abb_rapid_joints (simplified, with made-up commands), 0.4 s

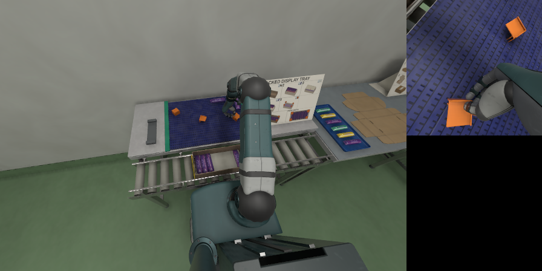R joints 9 54 74 52 -90, 634 -121 898, -9 -60 -80, 11 79 -60, 0, tips 15 39 123, 21 56 124, 4 52 124. Torso joints 670. Base. Head -7 56. Camera 11 164 1610, 56 -7 -83, -12 -99 0
MoveAbsJ [8.6,54.3,73.5,52.2,-90.4], v10, fine, tool0;
g_MoveTo 0.1;
Set_thumb [15.5,38.7,123.1];
Set_index [21.1,56.0,124.4];
Set_middle [3.7,51.5,124.3];
Set_torso [670.4];
Set_base [0.0,0.0,0.0];
Set_head [-6.9,55.9];

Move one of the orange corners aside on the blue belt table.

MoveAbsJ [8.6,54.9,73.5,51.5,-90.5], v20, fine, tool0;
g_MoveTo 0.0;
Set_thumb [15.6,41.2,122.7];
Set_index [20.9,53.8,123.6];
Set_middle [3.9,50.4,123.8];
